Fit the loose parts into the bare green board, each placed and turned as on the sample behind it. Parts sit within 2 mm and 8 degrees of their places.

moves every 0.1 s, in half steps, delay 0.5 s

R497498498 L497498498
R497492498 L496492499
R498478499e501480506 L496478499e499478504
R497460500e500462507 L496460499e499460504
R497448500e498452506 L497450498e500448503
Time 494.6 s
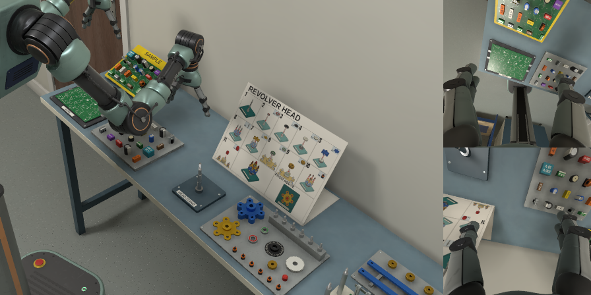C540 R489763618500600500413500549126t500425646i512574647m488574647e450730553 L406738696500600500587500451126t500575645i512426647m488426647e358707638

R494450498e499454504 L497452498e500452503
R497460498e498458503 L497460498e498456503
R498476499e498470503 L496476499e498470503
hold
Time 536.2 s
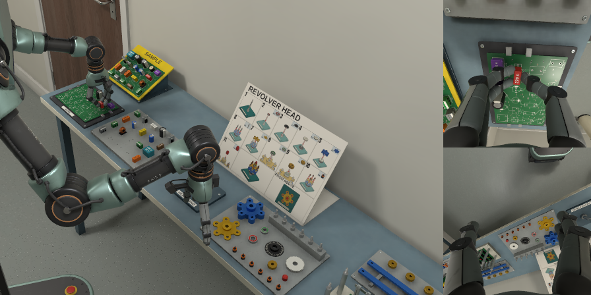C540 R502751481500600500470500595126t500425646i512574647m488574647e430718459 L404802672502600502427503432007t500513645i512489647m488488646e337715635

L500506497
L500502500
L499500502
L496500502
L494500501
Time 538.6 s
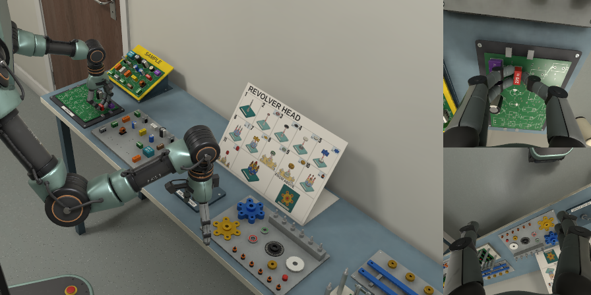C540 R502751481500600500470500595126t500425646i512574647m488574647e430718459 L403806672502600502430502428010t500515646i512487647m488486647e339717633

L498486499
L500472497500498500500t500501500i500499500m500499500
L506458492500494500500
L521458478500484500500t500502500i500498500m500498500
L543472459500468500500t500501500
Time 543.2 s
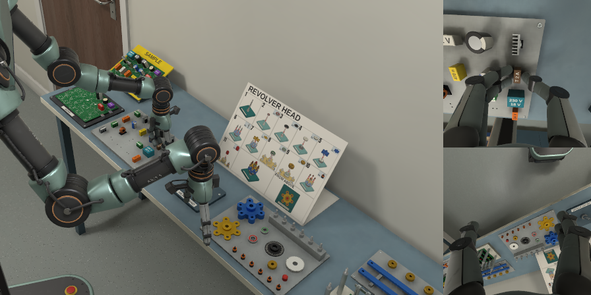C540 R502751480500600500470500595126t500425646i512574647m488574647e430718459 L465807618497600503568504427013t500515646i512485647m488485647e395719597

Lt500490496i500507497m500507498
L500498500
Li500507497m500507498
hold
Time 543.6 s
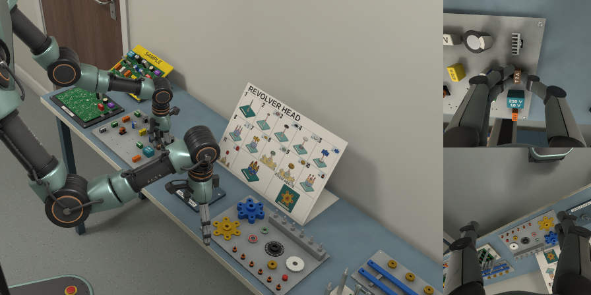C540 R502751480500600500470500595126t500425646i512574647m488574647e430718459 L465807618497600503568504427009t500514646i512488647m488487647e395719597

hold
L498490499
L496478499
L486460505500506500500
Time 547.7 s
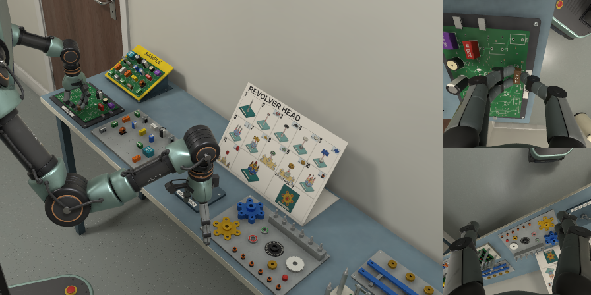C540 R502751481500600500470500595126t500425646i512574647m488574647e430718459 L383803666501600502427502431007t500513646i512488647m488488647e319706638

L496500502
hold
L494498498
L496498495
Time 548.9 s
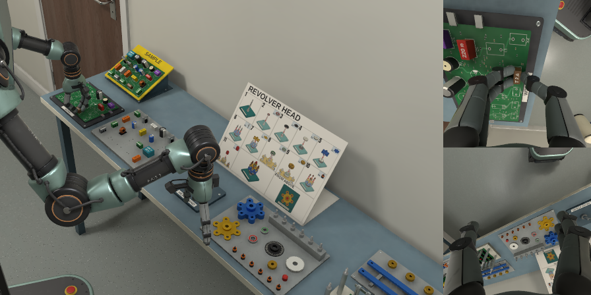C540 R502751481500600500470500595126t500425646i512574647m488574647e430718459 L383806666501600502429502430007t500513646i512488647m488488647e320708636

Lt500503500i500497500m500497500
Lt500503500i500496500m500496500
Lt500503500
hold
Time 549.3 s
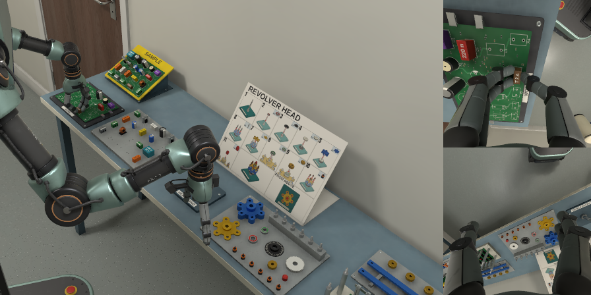C540 R502751481500600500470500595126t500425646i512574647m488574647e430718459 L383806666501600502429502430008t500513646i512488647m488487647e320708636

hold
L498494499
L498486499
L501472498t500501500i500498500m500499500
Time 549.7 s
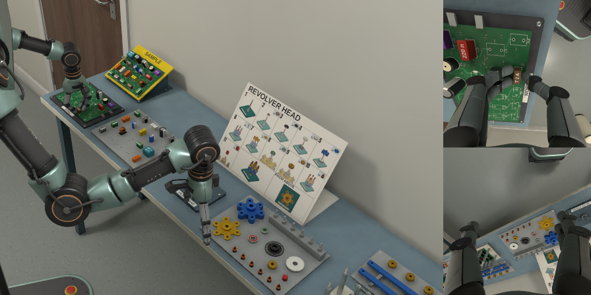C540 R502751481500600500470500595126t500425646i512574647m488574647e430718459 L383806666501600502429502430016t500517646i512484647m488484647e320708636

L508458499
L531458498t500502500i500498500m500498500
L561470498
L597484497501502498500i500498500
L620494496t500501500
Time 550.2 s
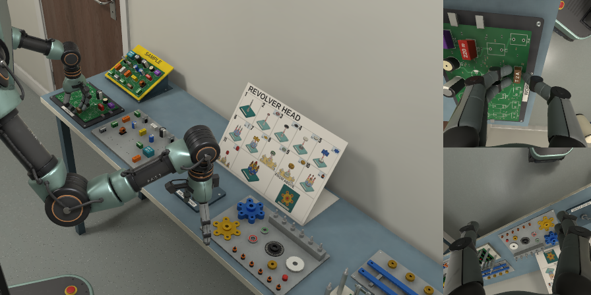C540 R502751481500600500470500595126t500425646i512574647m488574647e430718459 L383805666501600502429502429017t500518646i512484647m488483647e319706637

L636498494501502498500
L644498494501502498500
L634498494501502498500
L624496494501502498500
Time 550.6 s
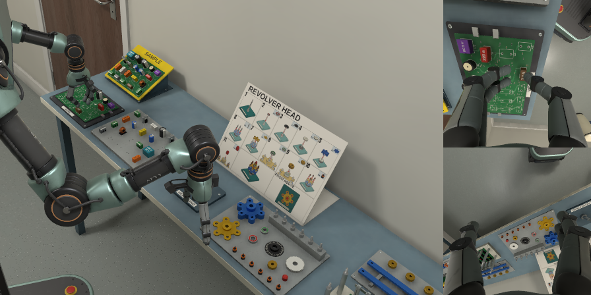C540 R502751481500600500470500595126t500425646i512574647m488574647e430718459 L390798666501600502429502430021t500520646i512482647m488482647e322706639

L597500497
L561508498501502498500
L531512498
L510510500
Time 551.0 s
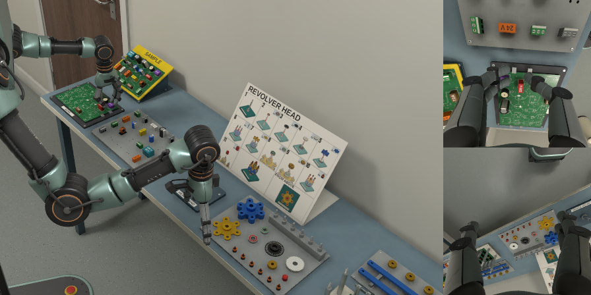C540 R502751481500600500470500595126t500425646i512574647m488574647e430718459 L417798665502600502428503431022t500521646i512480647m488481647e346720630

L500504500
hold
hold
hold
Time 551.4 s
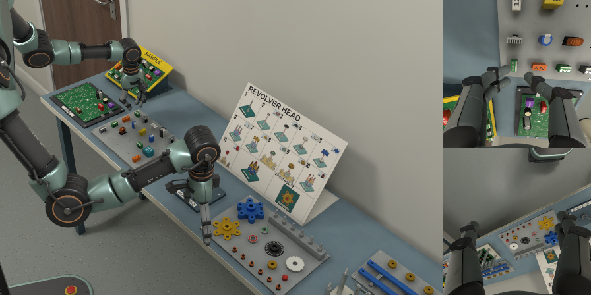C540 R502751481500600500470500595126t500425646i512574647m488574647e430718459 L438799665503600502427503432023t500521646i512480647m488481647e368721626

L497510500
L497520500
L498526499
L498524499503500500500t500495500i500505500m500505500
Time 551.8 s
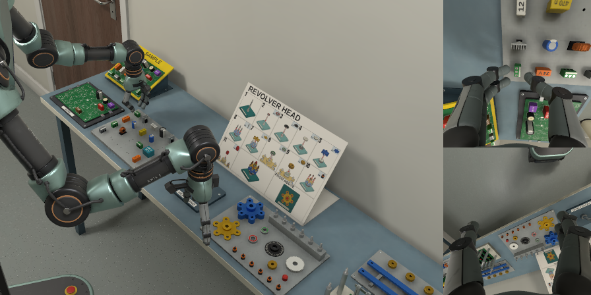C540 R502751481500600500470500595126t500425646i512574647m488574647e430718459 L439800665503600502427504432023t500521646i512480647m488481647e370721625

L498518499t500494500i500506500m500506500
L498510499i500506500m500506500
Lt500494500i500506500m500506500
Lt500494500i500506500m500506500
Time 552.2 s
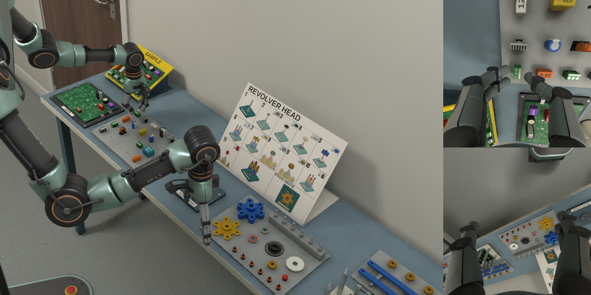C540 R502751481500600500470500595126t500425646i512574647m488574647e430718459 L439803665503600502427504432023t500521646i512480647m488481647e371720625

Lt500499499i500502499m500502499
Lt500496498i500504498m500504498
Lt500492496i500506497m500506497
Lt500490496i500507497m500507497
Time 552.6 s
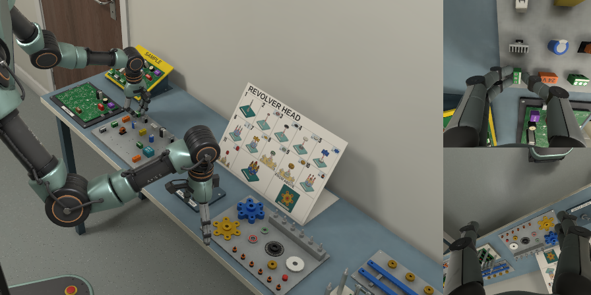C540 R502751481500600500470500595126t500425646i512574647m488574647e430718459 L439807665503600504427505432012t500515646i512486647m488486647e373720624

L498494499
L498486499i500507497m500507497
L492470501
L480450503
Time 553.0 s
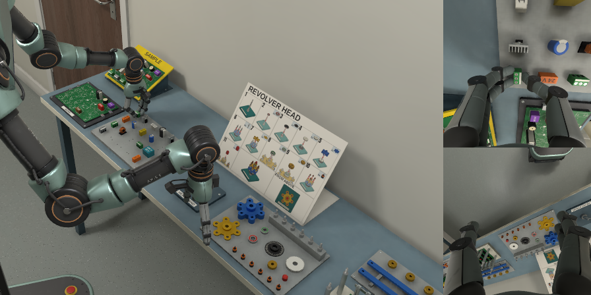C540 R502751481500600500470500595126t500425646i512574647m488574647e430718459 L439807665503600504427505432009t500515646i512487647m488488647e373720624

L458446506
L428458509497500500500
L400476514
L384488516
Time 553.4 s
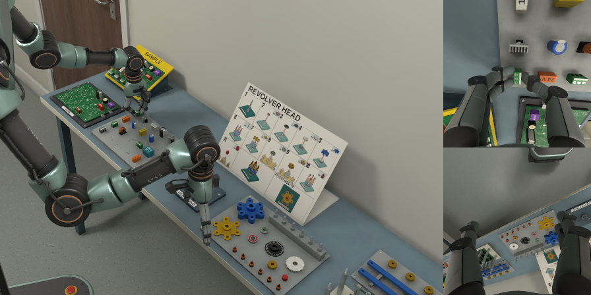C540 R502751481500600500470500595126t500425646i512574647m488574647e430718459 L439805665503600504427505432008t500514646i512488647m488489647e373720624

L379496515
L374498516499500502500
L374498516
L375498517
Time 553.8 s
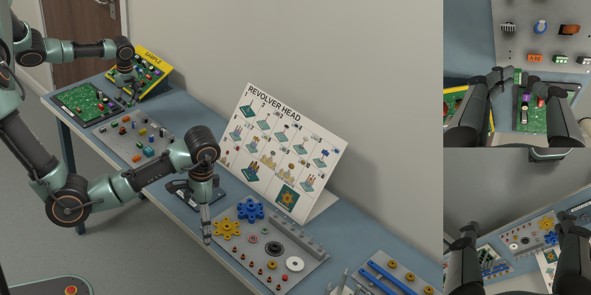C540 R502751481500600500470500595126t500425646i512574647m488574647e430718459 L429796666503600503427504432008t500514646i512488647m488489647e360721627

L379502515
L393508513497500500500
L416518510
L442528507
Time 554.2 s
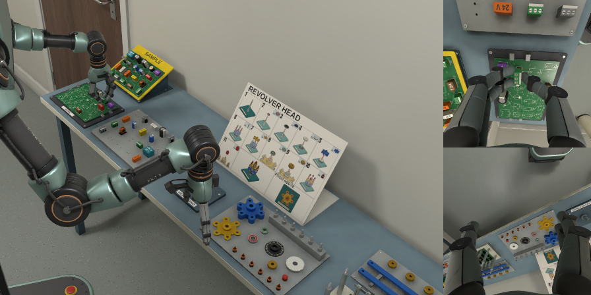C540 R502751481500600500470500595126t500425646i512574647m488574647e430718459 L404796670502600503427504432008t500514646i512488647m488489647e336714636

L470530503
L488522499
L497510498
hold
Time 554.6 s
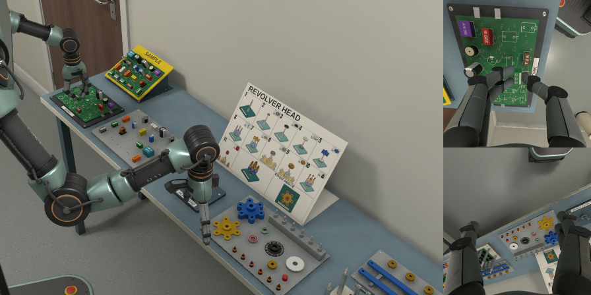C540 R502751481500600500470500595126t500425646i512574647m488574647e430718459 L381797673502600502427503432008t500514646i512488647m488489647e318698645

hold
hold
L500506500500504500500
L502512501500506500500
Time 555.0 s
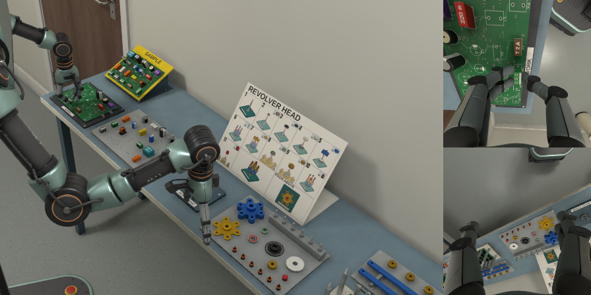C540 R502751481500600500470500595126t500425646i512574647m488574647e430718459 L375803674502600501427502432008t500514646i512488647m488489647e316698643

L502512497500506500500
L501506496
L501502498
L499500502
L496500502
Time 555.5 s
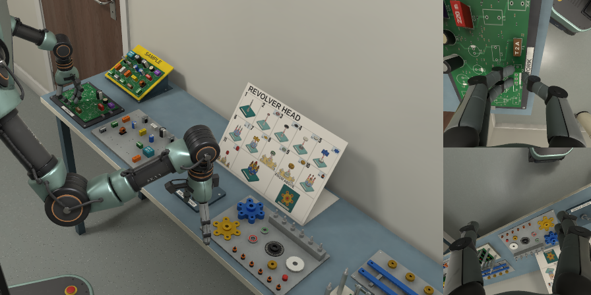C540 R502751481500600500470500595126t500425646i512574647m488574647e430718459 L375804674502600501425502433008t500514646i512488647m488489647e317700642

hold
L497498498
L496500495
L498502496
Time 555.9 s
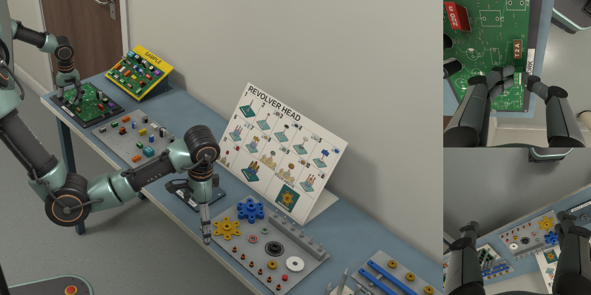C540 R502751481500600500470500595126t500425646i512574647m488574647e430718459 L376805674502600501425502434008t500514646i512488647m488489647e317701641

L500504500
hold
hold
hold
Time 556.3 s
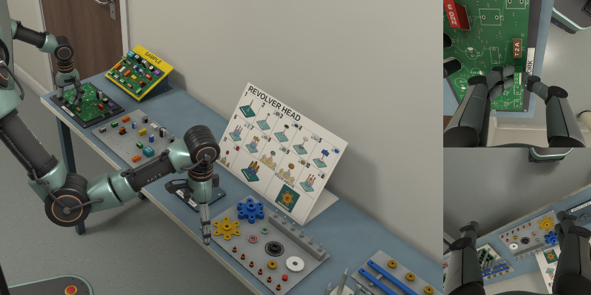C540 R502751481500600500470500595126t500425646i512574647m488574647e430718459 L375805674502600501425502434008t500514646i512488647m488489647e317701641

Lt500493497i500505498m500505498
Lt500497499i500502499m500502499
Lt500501500i500499500m500499500
Lt500502500i500498500m500498500
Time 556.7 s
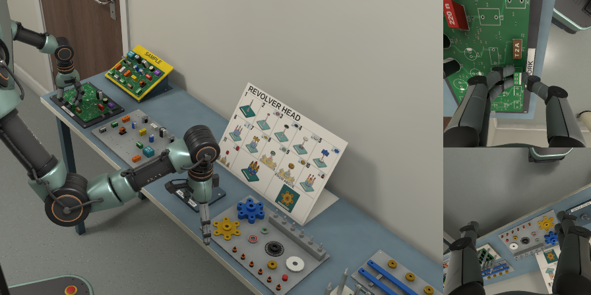C540 R502751481500600500470500595126t500425646i512574647m488574647e430718459 L375806674502600501425502434008t500514646i512488647m488489646e318702641

Lt500503500i500497500m500497500
Lt500503500i500496500m500496500
Li500497500m500497500
Lm500497500
L500496497
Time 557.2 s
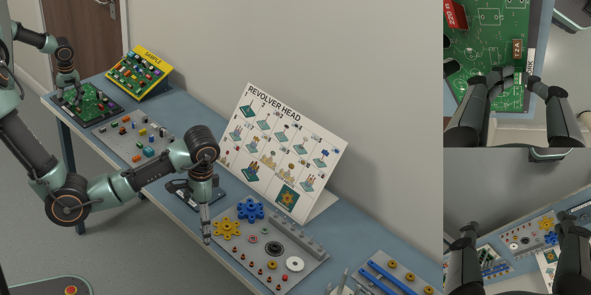C540 R502751481500600500470500595126t500425646i512574647m488574647e430718459 L375806674502600501425502434011t500515646i512487647m488488647e318702641

L498490499
L498480499t500501500i500499500m500499500
L502466497500496500500m500499500
L512458491500488500500t500501500i500498500m500498500
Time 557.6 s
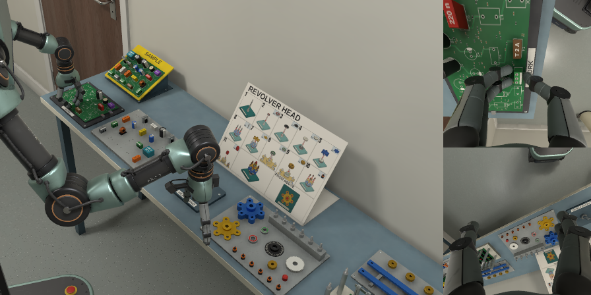C540 R502751481500600500470500595126t500425646i512574647m488574647e430718459 L375806674502600501425502434017t500518646i512484647m488484647e318702641

L528466479500468500500
L548482468501448498500t500501500
L569492457501428498500i500499500
L584496447500414500500
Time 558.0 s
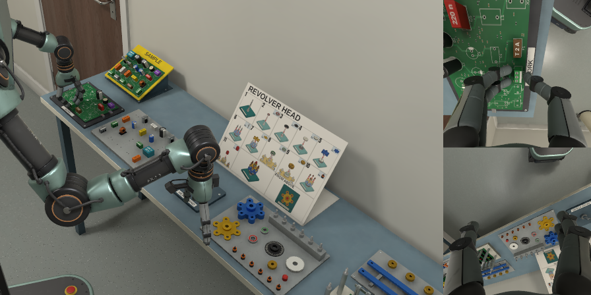C540 R502751481500600500470500595126t500425646i512574647m488574647e430718459 L375805674502600501425502434019t500519646i512483647m488483647e317700642

L589498444502408501500
L592498443502406501500
L592498443503404500500
L586498447503408500500
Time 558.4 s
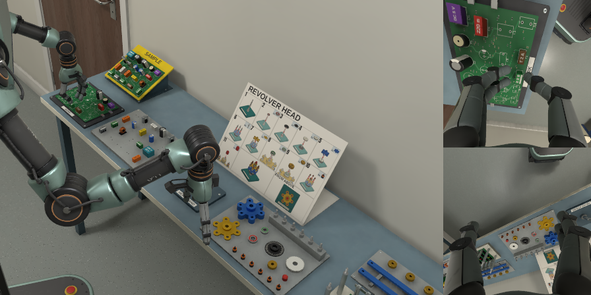C540 R502751481500600500470500595126t500425646i512574647m488574647e430718459 L381799670502600502440503420021t500520646i512481647m488481647e317699643

L582498449503412500500
L569500457500426500500
L549504467500446500500
L526508482500468500500
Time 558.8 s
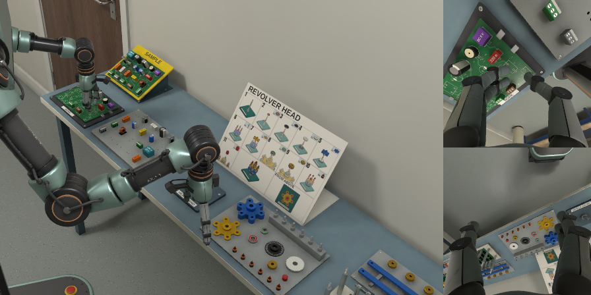C540 R502751481500600500470500595126t500425646i512574647m488574647e430718459 L399798660500600503499503400022t500520646i512481647m488481647e328715632

L510510493500484500500
L501508498
hold
hold
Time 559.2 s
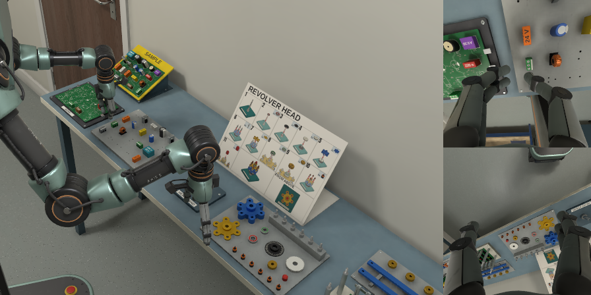C540 R502751481500600500470500595126t500425646i512574647m488574647e430718459 L416798650498600503557504418022t500520646i512481647m488481647e344725620

hold
L500508500
L500518500
L498524499
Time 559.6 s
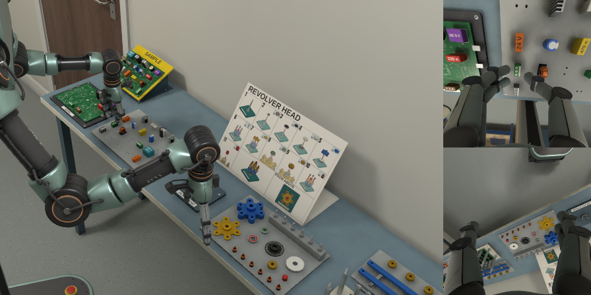C540 R502751481500600500470500595126t500425646i512574647m488574647e430718459 L420800647497600503569504427022t500520646i512481647m488481647e349726617

L497524498t500495500i500505500m500504500
L497518500t500494500m500505500
L499510502t500494500i500505500m500505500
Lt500494500i500506500m500505500
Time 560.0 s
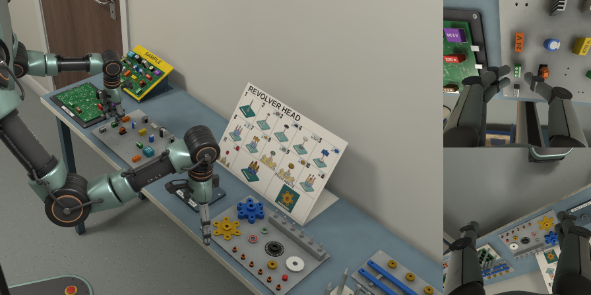C540 R502751480500600500470500595126t500425646i512574647m488574647e430718459 L420802647497600503568504427022t500520646i512481647m488481647e349726617

Lt500494500i500506500m500505500
L498498499t500498500i500501500m500501500
Lt500496497i500503498m500503498
Lt500492496i500505497m500506497
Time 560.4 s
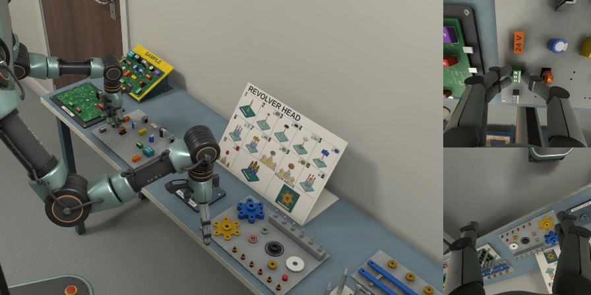C540 R502751481500600500470500595126t500425646i512574647m488574647e430718459 L420806647497600503568504427014t500516646i512484647m488484647e351727615

Lt500490495i500507497m500507497
L498494499t500491496
L497486500
L488470503
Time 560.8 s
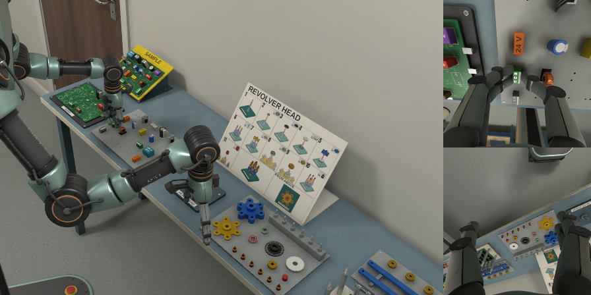C540 R502751481500600500470500595126t500425646i512574647m488574647e430718459 L420807647497600503568504427010t500514647i512486648m488486647e351727615

L471452509
L445450517
L419460525498500499500
L406480530
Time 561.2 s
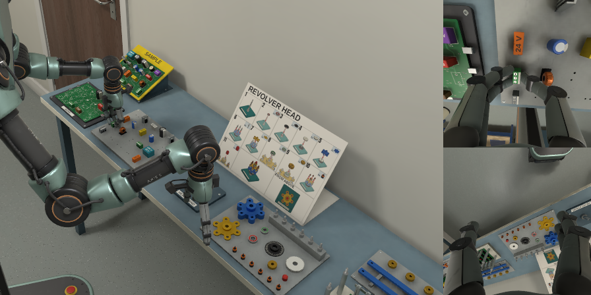C540 R502751481500600500470500595126t500425646i512574647m488574647e430718459 L420806647497600503568504427008t500512645i512487647m488487646e351727615

L405498531498500499500
L420514528498500499500
L447528518
L471530509
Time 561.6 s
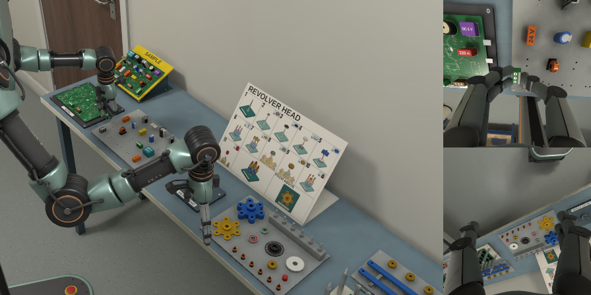C540 R502751480500600500470500595126t500425646i512574647m488574647e430718459 L410797650497600503568504427008t500512645i512487647m488487646e338723623

L489522502
L497510498
hold
hold
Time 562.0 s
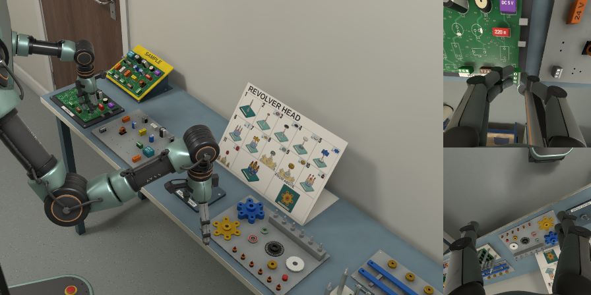C540 R502751481500600500470500595126t500425646i512574647m488574647e430718459 L395798656498600502568503427008t500512645i512487647m488487646e326715630

hold
L498506499500498500500
L498514499
L500512500
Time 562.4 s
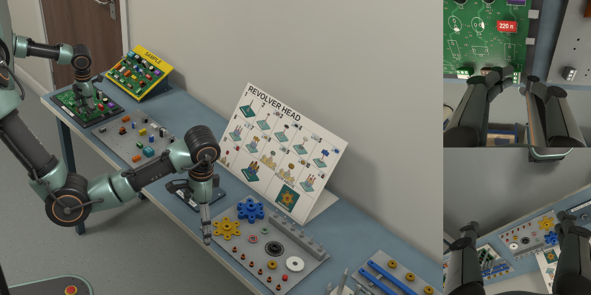C540 R502751481500600500470500595126t500425646i512574647m488574647e430718459 L393803656498600502568503427008t500512645i512487647m488487646e324715630

L500506503
L499502502
L496500499
L495500496
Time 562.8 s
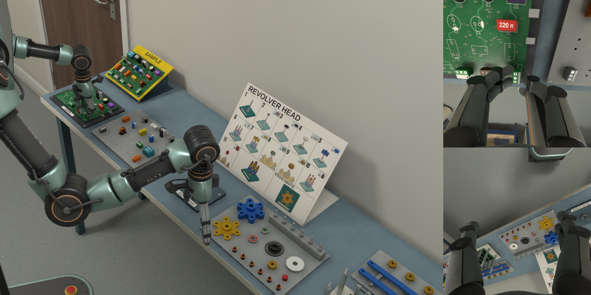C540 R502751481500600500470500595126t500425646i512574647m488574647e430718459 L393804656498600502569503428008t500512645i512487647m488487646e325715629

L496500495
L498500496
L501500498
L500502500
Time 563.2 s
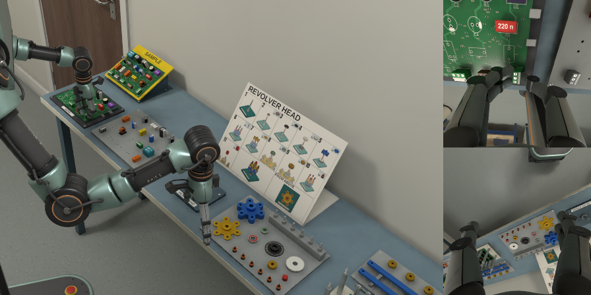C540 R502751481500600500470500595126t500425646i512574647m488574647e430718459 L394805656498600502569503428008t500512645i512487647m488487646e326716628

L497502500
L497502500
hold
hold
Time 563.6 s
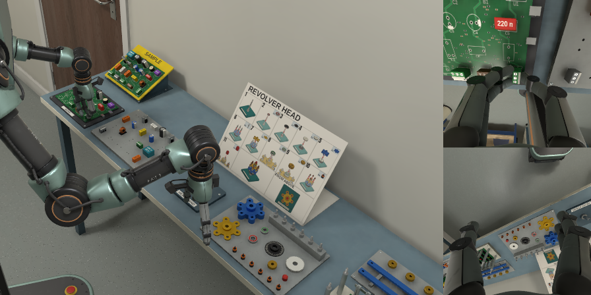C540 R502751481500600500470500595126t500425646i512574647m488574647e430718459 L393805656498600502569503428008t500512645i512487647m488487646e326716628

hold
hold
Lt500494498i500506498m500505498
Lt500498499i500502499m500502499
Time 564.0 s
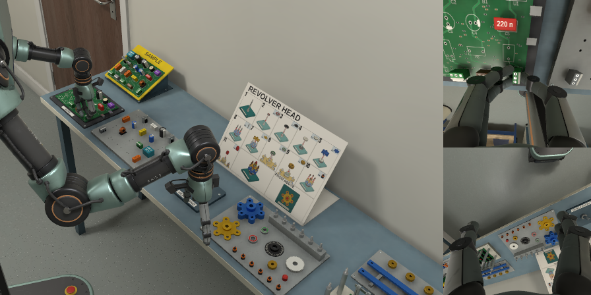C540 R502751481500600500470500595126t500425646i512574647m488574647e430718459 L393806656498600502569503428008t500512645i512487647m488487646e326716628

Lt500501500i500499500m500499500
Lt500502500i500498500m500498500
Lt500503500i500496500m500496500
hold
Li500498500m500499500
Lt500502500
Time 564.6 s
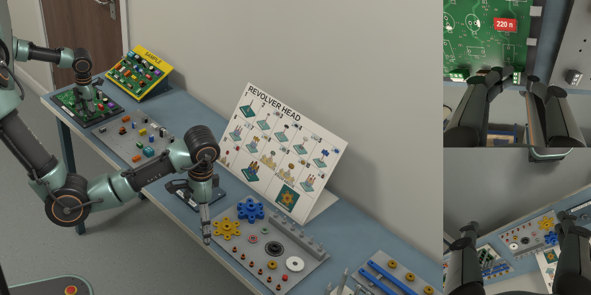C540 R502751481500600500470500595126t500425646i512574647m488574647e430718459 L393806656498600502569503428009t500513645i512487647m488487646e326716628

L498496499m500500501
L498490499m500499500
L498482499t500501500
L500468497
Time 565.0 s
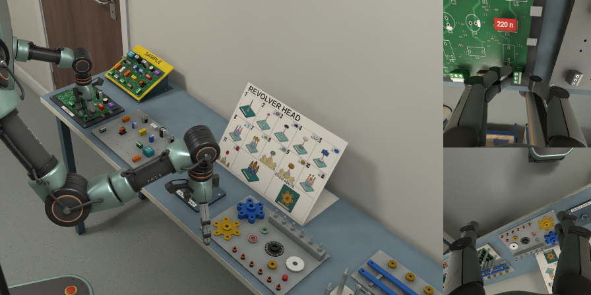C540 R502751481500600500470500595126t500425646i512574647m488574647e430718459 L393806656498600502569503428016t500516646i512483647m488483646e326716628

L506458495t500501500i500499500
L522464487
L541480478t500501500m500499500
L565494466i500499500
L583498455502500501500
